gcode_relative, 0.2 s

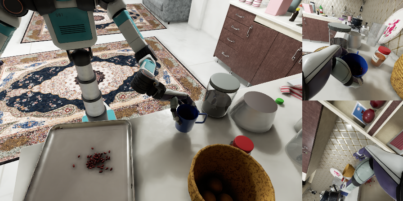R 497 -231 304, 26 96 12, 97 -26 -4, 93, tips 15 -10 122, 21 103 119, 4 105 123, -13 105 119, -28 101 98. L 669 346 96, 74 18 -65, 23 -97 -1, 74, tips 16 -5 123, 21 -97 121, 4 -90 123, -13 -87 119, -28 -88 105. Camera 1013 39 595, -66 29 -69, 36 93 4

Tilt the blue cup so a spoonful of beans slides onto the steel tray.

T1 G91 G1 X-4.3 Y1.0 Z0.0
T2 G91 G1 X-5.9 Y11.0 Z-19.3 A-0.1 B-0.5 C2.6 S59.0
